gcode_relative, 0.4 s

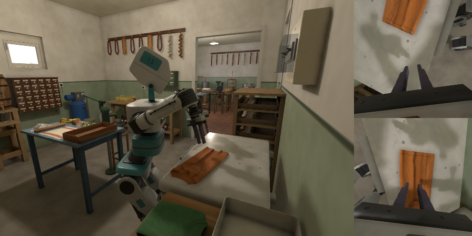R 405 -43 955, 27 -18 -95, 73 -60 32, 31. L 444 210 936, 29 -9 -95, -96 -1 -29, 31. Base. Camera 346 -1136 1388, -9 97 -24, 100 9 -1

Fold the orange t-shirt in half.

T1 G91 G1 X39.7 Y-10.0 Z-6.4 A2.4 B0.7 C-13.6 S31.5
T2 G91 G1 X3.7 Y-22.2 Z-1.6 A-4.2 B2.1 C8.4 S30.7
